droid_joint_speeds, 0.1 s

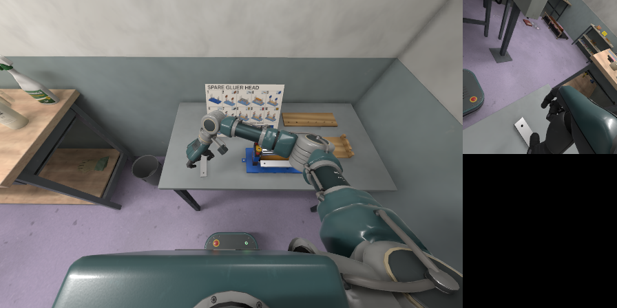R joints 57 14 -79 83 85 -69 -56, 431 128 145, 3 -8 -100, -46 88 -8, 33, tips 16 14 110, 15 81 116, 6 43 75, -10 40 66, -21 39 59. Torso joints 849. Base. Head 0 60. Camera 121 -2 754, 50 0 -86, 0 -100 0

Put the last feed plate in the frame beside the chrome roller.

[-0.27, -0.17, 0.11, -0.69, -0.12, 0.50, -0.15, 0.70, 0.001, 0.017, 0.003, -0.009, 0.055, 0.106, -0.001, 0.002, -0.013, 0.000, 0.000, 0.000, 0.000, 0.000, 0.000, 0.000, 0.000, 0.000, 0.00, 0.00, 0.00]
